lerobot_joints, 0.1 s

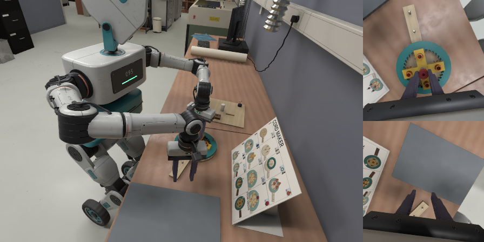R joints 104 32 -109 86 -77 80 106, 517 -175 111, 0 0 -100, -83 -56 0, 52. L joints 81 32 -82 101 -97 94 153, 451 119 77, 0 0 -100, -100 9 0, 30. Torso joints 243. Base. Camera 690 -639 730, -32 74 -59, 89 45 8
{"right_j1.pos": 104.4, "right_j2.pos": 32.4, "right_j3.pos": -109.3, "right_j4.pos": 86.2, "right_j5.pos": -76.7, "right_j6.pos": 79.8, "right_j7.pos": 106.5, "right_grip.pos": 40, "left_j1.pos": 80.6, "left_j2.pos": 32.1, "left_j3.pos": -82.2, "left_j4.pos": 100.9, "left_j5.pos": -97.5, "left_j6.pos": 94.2, "left_j7.pos": 152.8, "left_grip.pos": 23, "t1.pos": 243.4, "forward.pos": 0.0, "left.pos": 0.0, "turn_left.pos": 0.0}

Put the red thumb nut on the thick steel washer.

{"right_j1.pos": 104.4, "right_j2.pos": 32.4, "right_j3.pos": -109.3, "right_j4.pos": 86.2, "right_j5.pos": -76.7, "right_j6.pos": 79.8, "right_j7.pos": 106.5, "right_grip.pos": 40, "left_j1.pos": 80.2, "left_j2.pos": 32.2, "left_j3.pos": -82.4, "left_j4.pos": 100.9, "left_j5.pos": -97.9, "left_j6.pos": 93.8, "left_j7.pos": 152.7, "left_grip.pos": 16, "t1.pos": 243.4, "forward.pos": 0.1, "left.pos": 0.0, "turn_left.pos": 0.0}
